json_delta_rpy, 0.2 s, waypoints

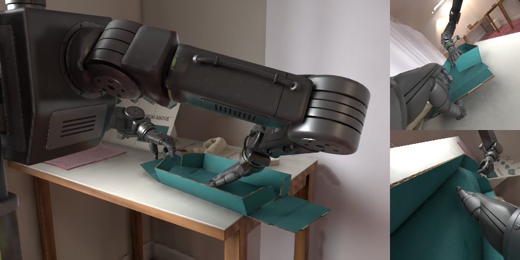R 419 -226 727, 9 -1 -100, 26 97 2, 27, tips 47 87 62, 22 121 81, 3 132 82, -15 121 82, -33 103 71. L 492 43 765, -6 -42 -91, 12 90 -42, 29, tips 13 -11 91, 13 -68 92, 5 -37 63, -8 -34 56, -18 -33 50. Base. Camera -332 -597 1082, 82 53 -20, 54 -84 -1

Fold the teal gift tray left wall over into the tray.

{"right": {"position": {"x": -0.4, "y": -0.7, "z": -7.7}, "rotation": {"roll": -0.7, "pitch": 0.4, "yaw": 0.1}, "grip": 0.30, "thumb": {"thumb_x": 0.0, "thumb_y": -0.1, "thumb_z": 0.0}, "index": {"index_x": 2.0, "index_y": -2.0, "index_z": -0.3}, "middle": {"middle_x": 1.0, "middle_y": -3.0, "middle_z": 4.0}, "ring": {"ring_x": 0.0, "ring_y": 1.3, "ring_z": -0.4}, "little": {"little_x": 0.1, "little_y": 0.0, "little_z": 0.0}}, "left": {"position": {"x": 0.8, "y": 0.7, "z": 0.6}, "thumb": {"thumb_x": 0.2, "thumb_y": -0.3, "thumb_z": -0.2}, "index": {"index_x": 0.4, "index_y": -0.8, "index_z": -0.1}, "middle": {"middle_x": 0.5, "middle_y": 0.0, "middle_z": -0.6}, "ring": {"ring_x": -0.1, "ring_y": 0.2, "ring_z": -1.0}, "little": {"little_x": 0.1, "little_y": 0.0, "little_z": -1.0}}, "base": {"forward": 0.5, "left": 0.1, "turn_left": 0.0}}
